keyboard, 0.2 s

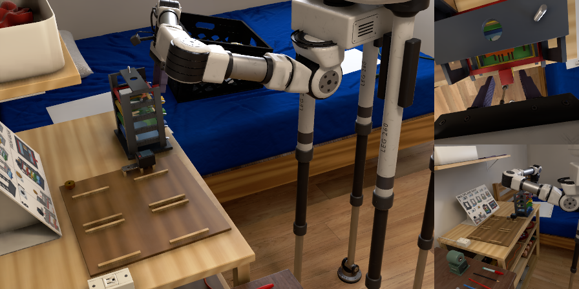R -214 700 1506, -21 97 -9, -39 0 92, 48. Base. Camera 878, -3 52 85, 100 5 0

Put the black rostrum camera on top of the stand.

> d20 r7 w2 e1 z20
